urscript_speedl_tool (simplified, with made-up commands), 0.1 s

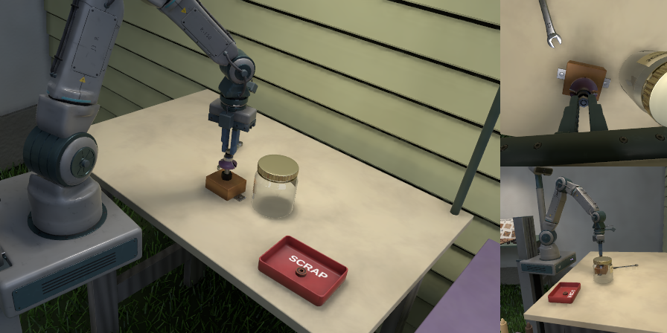R 13 631 1119, 0 100 1, 91 0 -42, 13. Base. Camera 763, 6 52 85, 99 -11 0

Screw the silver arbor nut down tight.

speedl(in_tool([0.000, 0.000, 0.000, 0.00, 0.00, 0.00]), a=5)
rq_move(191)
set_base([0.000, 0.000, 0.00])
